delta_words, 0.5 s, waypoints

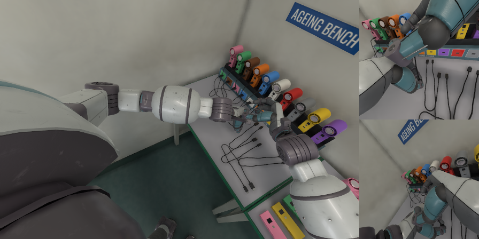R 301 522 427, -61 42 67, 74 0 68, 32, tips 24 23 136, 24 94 138, 9 55 93. L 294 663 402, 29 93 -21, -52 -3 -86, 0, tips 22 -48 153, 25 -71 155, 9 -54 80. Base. Camera 743, 0 82 57, 100 0 0

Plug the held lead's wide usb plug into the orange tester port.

R right 15 up 4 near 3 open 1t500500500i500500500m500500500 L right 0t502486495i502514494m500499498
